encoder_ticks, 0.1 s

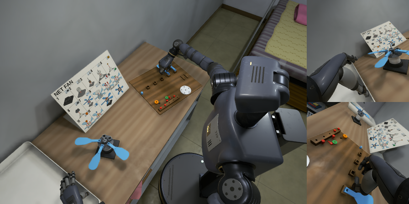R joints -16 54 37 69 91 -88 -85, 333 -614 71, 2 2 -100, 68 73 3, 12, tips 17 28 107, 17 66 108, 7 44 74, -10 40 66, -21 39 60. L joints 48 41 -46 64 120 -47 -56, 668 213 151, 16 -54 -82, -67 55 -50, 96, tips 15 12 123, 21 -106 124, 4 -106 125, -12 -107 122, -28 -104 102. Torso joints 724. Base. Camera 358 361 1088, 2 -57 -82, -99 -11 5
1861,2666,2474,2838,3083,1042,1084,12,17,28,107,17,66,108,7,44,74,-10,40,66,-21,39,60,2592,2513,1526,2773,3418,1519,1411,96,15,12,123,21,-106,124,4,-106,125,-12,-107,122,-28,-104,102,724,0,0,2048

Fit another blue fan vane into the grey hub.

1862,2672,2482,2754,3081,1038,1014,13,17,27,107,17,67,108,7,44,74,-10,40,66,-22,39,59,2592,2513,1526,2772,3417,1519,1411,96,15,12,123,21,-106,124,4,-106,125,-13,-107,122,-28,-104,102,724,0,0,2048
